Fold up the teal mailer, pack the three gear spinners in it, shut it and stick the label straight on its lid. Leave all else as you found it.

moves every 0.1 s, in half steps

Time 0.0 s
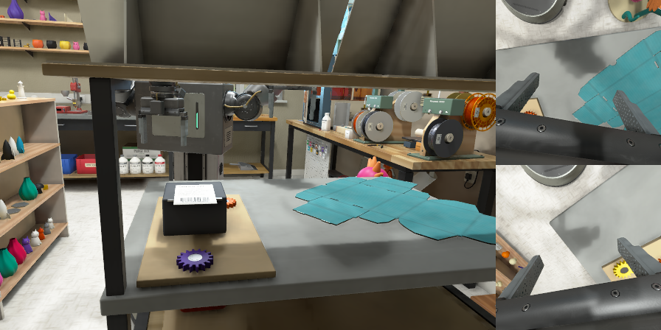C514 R441543482500600500598500483110e392453524 L534523499500600500599500483110e563449556

R500500500500500500460 L500500500500500500460
R489500496499516498460 L500500500500500500460
R474498487495540497460 L500500500500500500460
R461498480493558495500 L498500501500500500460
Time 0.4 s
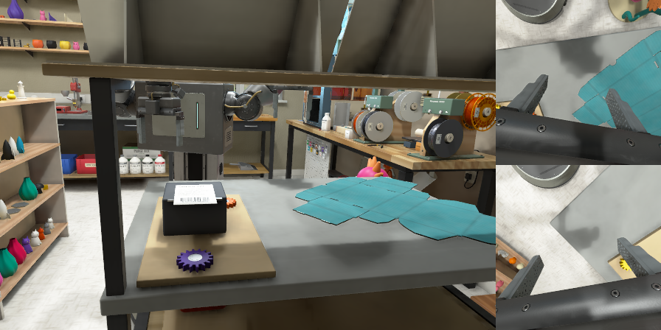C514 R438542480501600498594498466110e389453523 L534523499500600500599500483079e564449556

R457498478492562493500 L497498500500500500460
R457498478492562493500 L498498501500500500460
R460498478494564492460 L500500500500500500460
R460498478495564494460 L500500500500500500460
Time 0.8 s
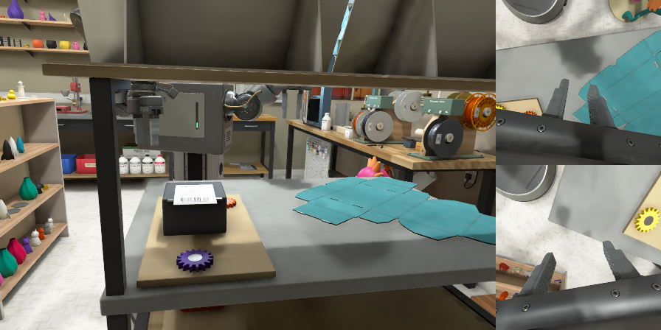C514 R430542476504600492570491429063e379454521 L534523499500600500599500483022e564449556

R460498478495562494460 L500500500500500500471
R460498478494562492460
R458498480495562491460
R457498478495564491473
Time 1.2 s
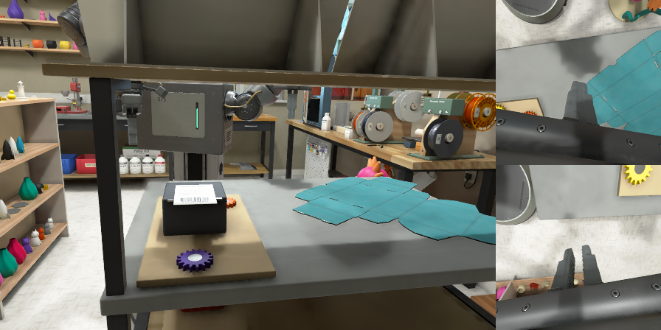C514 R421542471505599487533486407005e370456519 L534523499499600500599501483000e564449556

R458498477495564491500
R460498478495564491500
R461498480494562489500
R460498478494562489500
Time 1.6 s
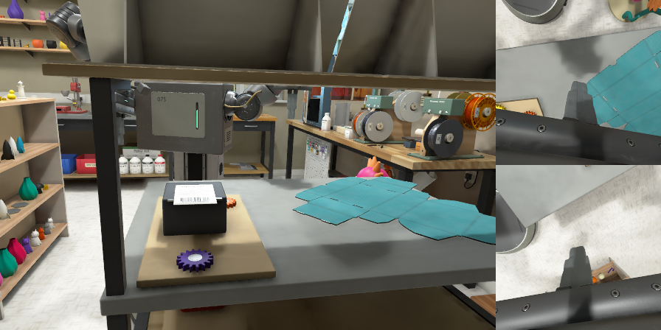C514 R413541467505598481488481402000e362458518 L534523499499600500599501483000e564449556

R457498478494562489500
R460498478496562488500
R460498478496562488500
R460498478496562488500e474506500
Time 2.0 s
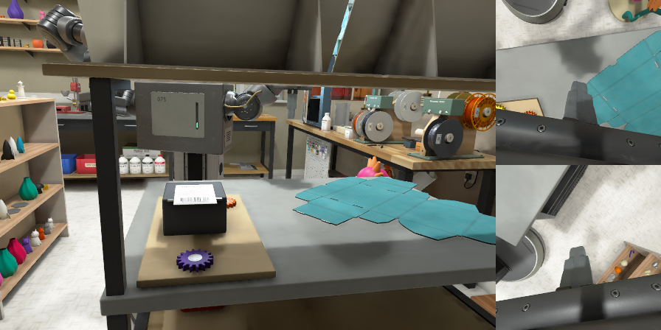C514 R405541462503597476447481417000e355461517 L534523499499600500599500483000e564449556

R458498480496562488500e476506502
R458498480494564487500e476508502
R460498478494562487500
R458498477494562487500
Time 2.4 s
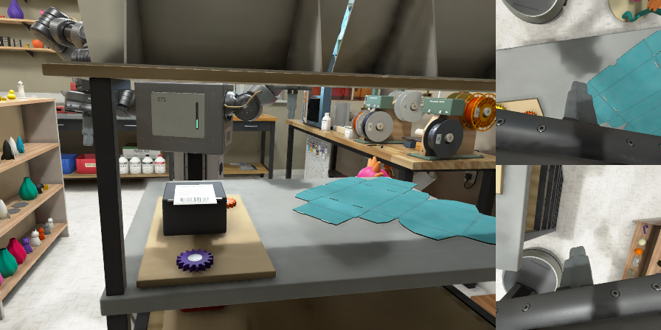C514 R396541458501596472415486449000e350462517 L534523499500600500599500483000e564449556

R458498477494562487500
R450498473492576483500
R434496466490598477500e472514500
R441496471491586479500e477506503
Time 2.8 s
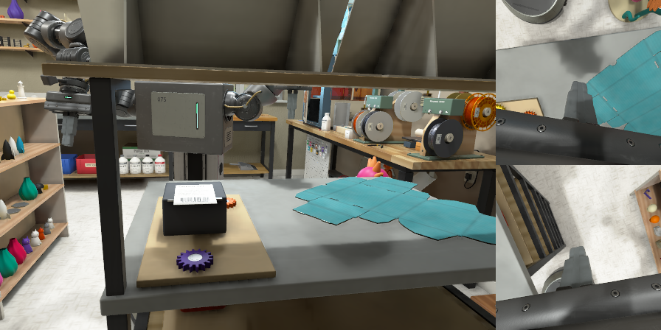C514 R385540452496594467400497504000e345465517 L534523499499600500599501483000e564449556

R469498484494546489500e490500503
R492500496e498498501
Re501498502
hold
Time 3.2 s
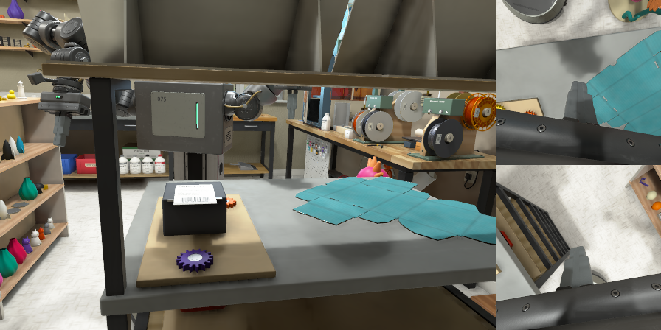C514 R383540451494594466401500516000e344465517 L534523499499600500599501483000e564449556

hold
hold
L504500499498502501500
L509504498497504505500
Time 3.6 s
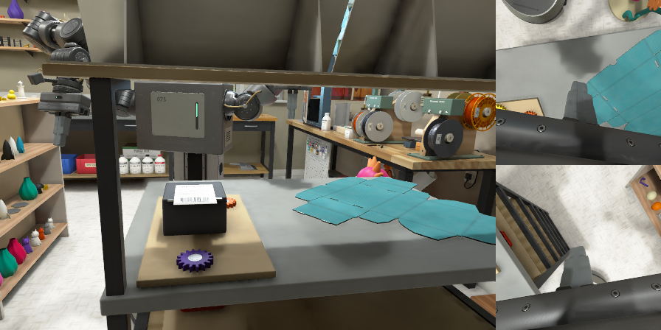C514 R383540451494594466401500516000e344465517 L534523499499600499598501482000e564449556

L515506496493508511500
L518508493491510515500
L521512491491512517500e540540522
L521516488488516520500e544548523
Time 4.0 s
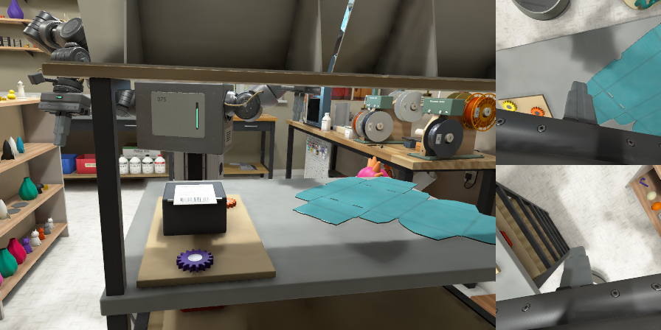C514 R383540451494594466401500516000e344465517 L538525497488599494596510475000e571456560

L520520487485518520500e550558524
L519524482482522522500e555572520
L517530479480526523500e555584515
L510536471477530526500e556594509
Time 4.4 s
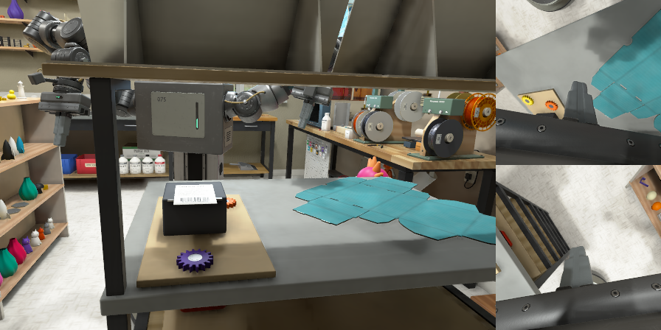C514 R383540451494594466401500516000e344465517 L541530494470594485588521457000e581469564

L503542465474534526500e553602499
L492546458470538527500e548612487
L480548452467542523500e542620472
L464548445465546523500e532620457
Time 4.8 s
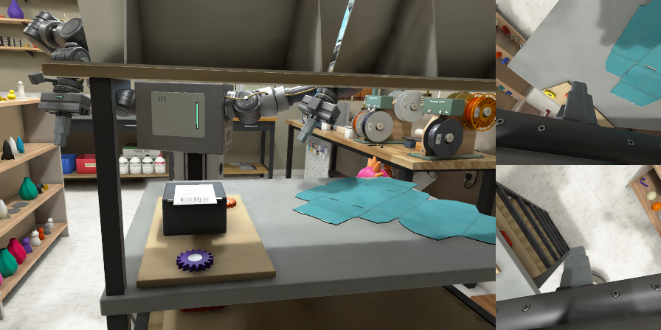C514 R383540451494594466401500516000e344465517 L539539485449583478568523431000e591492561

L446546438462548520500e519616441
L428542432458552518500e506610424
L410534429456556515500
L393526424452558510500e478586395
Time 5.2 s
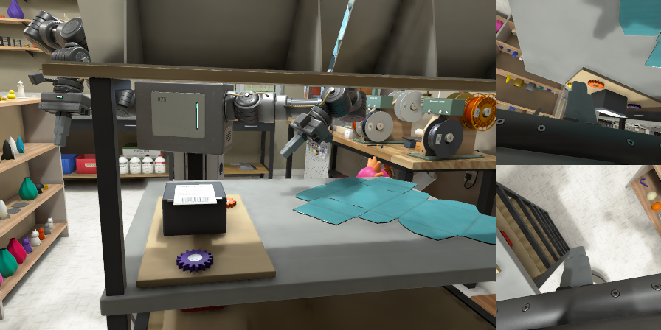C514 R383540451494594466401499516000e344465517 L523547471431569479535506406000e593514546

L379516425449560507500e465566382
L363504430446562502500e450546373
L353494438442564498500e437526373
L348488447439564495500e429504372
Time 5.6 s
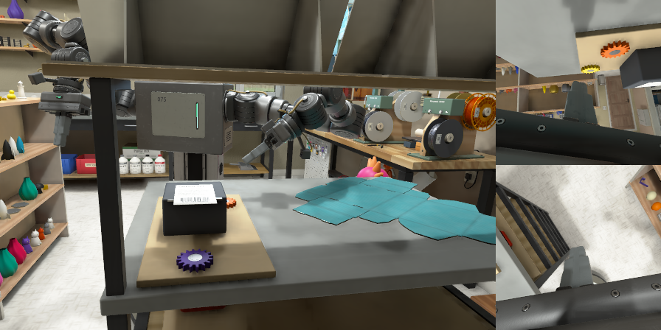C514 R383540451494594466401499516000e344465517 L496548458422561487492470405000e583525521

L348482457440564489500e417482377
L357482468441562483500e413458391
L370486478443560477500e409440401
L394492485446554471500e414430421
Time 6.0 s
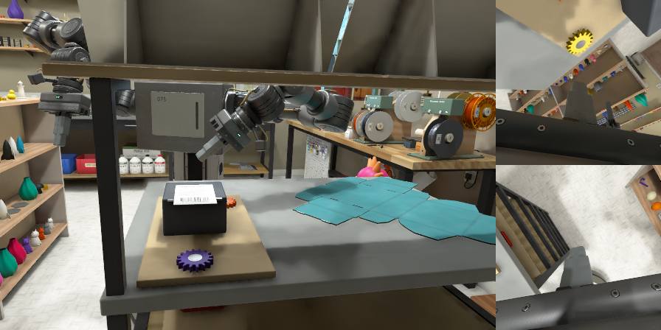C514 R383540451494594466401499516000e344465517 L468546452426567495450441437000e565518498

L419500488451550467500e417420438
L447508488454546462500e427414456
L473512486459540458500e434408471
L495512484462534456500e439406485
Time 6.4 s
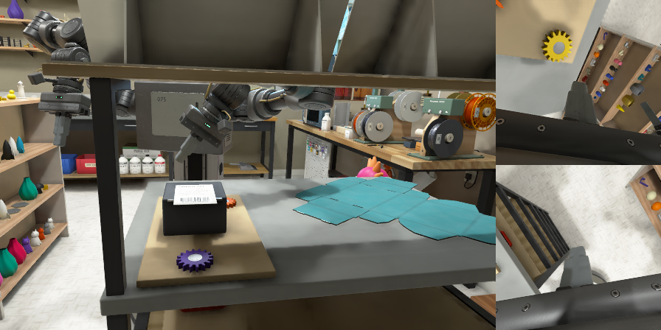C514 R383540451494594466401499516000e344465517 L458547449444583492421444475000e550501488

L514506479465530456500e445410495
L526500474469526458500e450418501
L533494471473522460500e454424506
L537488473474518462500e458426511
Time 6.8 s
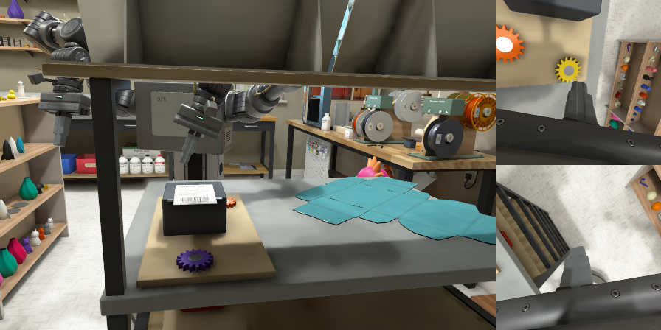C514 R383540451494594466401499516000e344465517 L463547444468593482406467500000e539484488

L541484475478516463500e461434516
L541480475481514467500e465440517
L538478477483510472500e471448518
L533478481486508476500e477456516
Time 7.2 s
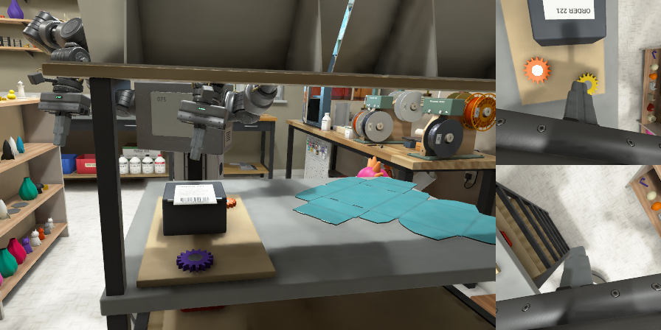C514 R383540451494594466401500516000e344465517 L471543439486595471401489512000e533472491

L529480485488506479500e480466513
L523484487492504483500e485476510
L517488492494504489500e491484507
Le497492505
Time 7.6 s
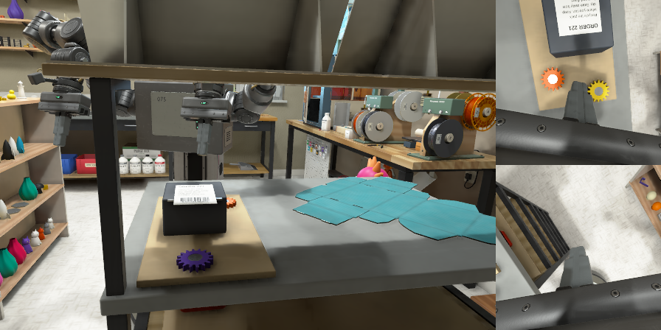C514 R383540451494594466401500516000e344465517 L475540436494594466401500516000e530467494

L503498500
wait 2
L500500500
hold
B500500503
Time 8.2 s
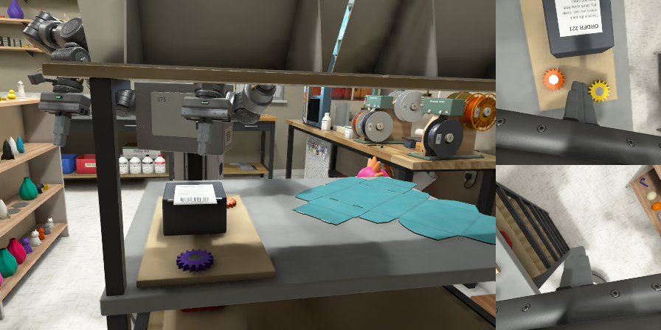C514 R383540451494594466401500516000e344465517 L475540436494594466401500516000e530466494

B500500510
B500500520
B500500528
R504498499 L506500501 B500500536
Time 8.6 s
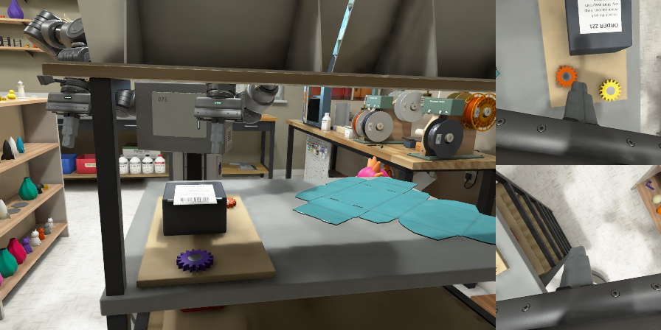C514 R392540448496594466400500509000e348465513 L485540439496594466400500510000e534466499

B500500543
R503500500 B500500550
B500500556
L501500502500498500500 B500500563
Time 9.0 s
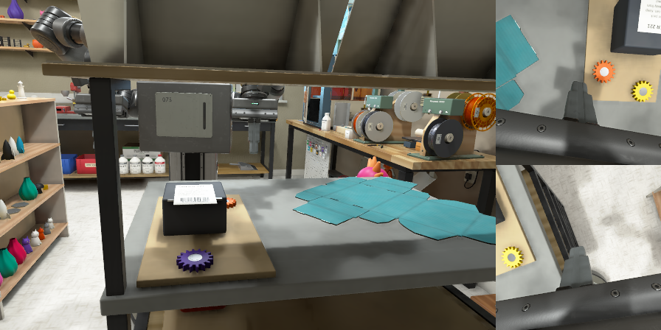C514 R415540442502594466400500494000e361465500 L509540448502594466400500494000e548466513

B500500568
R503498500 B500500572
B500500577
B500500581
